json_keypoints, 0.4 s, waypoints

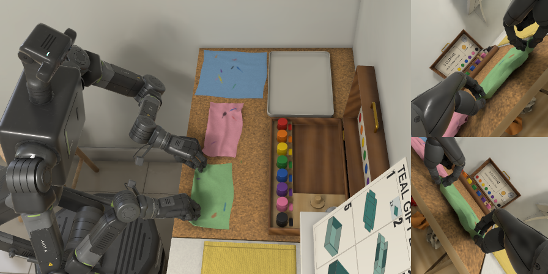R 473 -173 26, 43 0 -90, 82 41 40, 0, tips 16 40 122, 24 55 124, 6 55 124, -10 43 56, -22 42 51. L 477 12 25, 44 0 -90, -86 28 -42, 0, tips 16 -39 123, 23 -54 125, 6 -53 124, -10 -43 56, -22 -42 51. Base. Camera 713 -1015 1433, -12 63 -77, 99 10 -8
{"right": {"points": [421.1, -172.7, 133.7, 465.0, -176.9, 21.6, 481.5, -168.7, 29.5], "thumb": [16.1, 40.2, 122.3], "index": [23.6, 55.1, 124.1], "middle": [5.6, 54.6, 124.3], "ring": [-10.1, 42.7, 55.8], "little": [-21.8, 42.0, 51.1]}, "left": {"points": [424.1, 11.9, 133.2, 468.0, 15.2, 21.1, 485.2, 9.6, 29.5], "thumb": [15.6, -39.1, 123.4], "index": [23.1, -54.0, 124.7], "middle": [6.3, -53.5, 124.3], "ring": [-10.0, -43.1, 55.7], "little": [-22.1, -42.2, 50.7]}, "base": [0.0, 0.0, 0.000]}

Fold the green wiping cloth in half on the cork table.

{"right": {"points": [420.8, -172.2, 135.5, 448.3, -183.7, 16.0, 494.1, -161.1, 37.1], "thumb": [14.9, 21.7, 124.4], "index": [23.6, 71.6, 125.3], "middle": [6.6, 71.9, 125.2], "ring": [-10.1, 40.5, 62.5], "little": [-20.9, 39.6, 58.2]}, "left": {"points": [423.6, 11.5, 134.9, 450.0, 20.3, 14.9, 498.4, 4.4, 37.2], "thumb": [14.6, -21.8, 124.3], "index": [23.7, -71.7, 125.8], "middle": [6.3, -72.2, 125.4], "ring": [-9.9, -40.1, 65.6], "little": [-20.6, -39.4, 59.1]}, "base": [-0.1, 0.0, 0.000]}
